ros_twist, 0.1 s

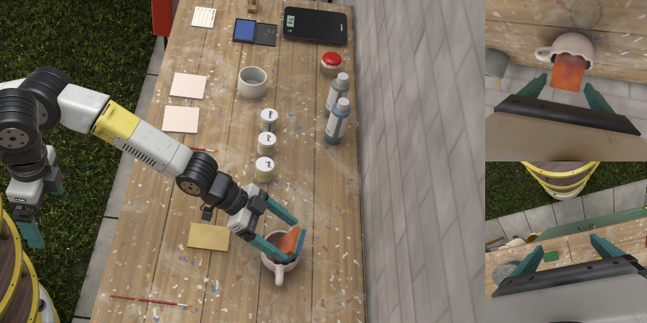R 506 -84 295, 0 0 -100, 0 100 0, 110. L 979 47 102, 81 -16 -56, 19 98 0, 88. Camera 861 -637 1211, 0 63 -78, 99 10 7

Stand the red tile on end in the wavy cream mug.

right_twist: {linear: {x: 0.000, y: 0.000, z: 0.000}, angular: {x: 0.00, y: 0.00, z: 0.00}}
right_gripper: {position: 0.110}
left_twist: {linear: {x: -0.004, y: 0.002, z: 0.006}, angular: {x: -0.04, y: 0.00, z: 0.00}}
left_gripper: {position: 0.088}
